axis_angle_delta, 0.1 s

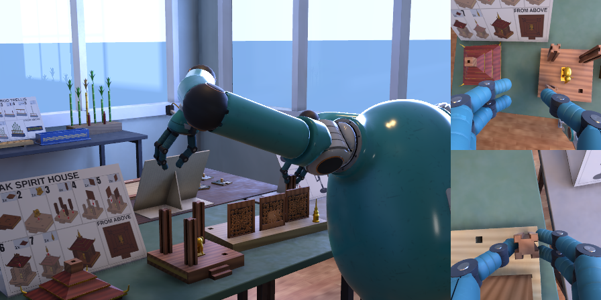R 584 -212 150, 36 -3 -93, -8 -100 0, 21, tips 0 -18 146, 12 20 147, -12 20 147. L 394 413 326, 35 17 -92, 6 -99 -15, 35, tips 0 27 146, 12 -26 147, -12 -26 147. Camera -867 1232 638, 77 -61 -18, -62 -78 -1

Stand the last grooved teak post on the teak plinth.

right position: 0.0 0.0 2.3; rotation: 0.37 -0.92 0.11 0.1; gripper: 0.5; thumb: 0.0 1.3 -0.6; index: 0.0 -1.0 -0.4; middle: 0.0 -1.1 -0.4
left position: 0.0 0.0 0.1; gripper: 3.5; thumb: 0.0 -0.1 0.0; index: 0.0 0.0 0.0; middle: 0.0 0.0 0.0
